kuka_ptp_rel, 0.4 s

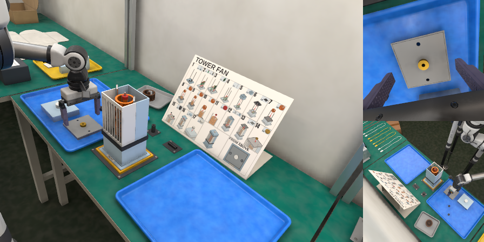R joints -89 78 110 134 113 84 55, 545 112 55, 1 1 -100, -98 21 -1, 110. Torso joints 682. Base. Camera 36 -550 607, 74 38 -56, 52 -84 13

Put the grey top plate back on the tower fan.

PTP_REL {A1 -0.03, A2 -0.22, A3 0.85, A4 -0.35, A5 0.72, A6 -0.54, A7 0.09}
